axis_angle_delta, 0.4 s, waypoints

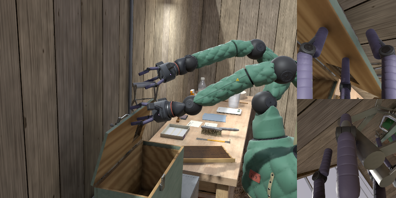R 606 -345 1482, 95 -3 -30, -30 1 -95, 62. L 701 -214 1369, 67 -68 -31, 22 -22 95, 63. Camera 1268 1025 1800, -44 -86 -25, -90 44 3

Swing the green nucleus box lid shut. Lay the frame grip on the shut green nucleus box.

right position: -1.1 1.2 3.1; rotation: -0.64 0.12 0.76 0.2; gripper: 4.1
left position: 0.0 0.0 -0.1
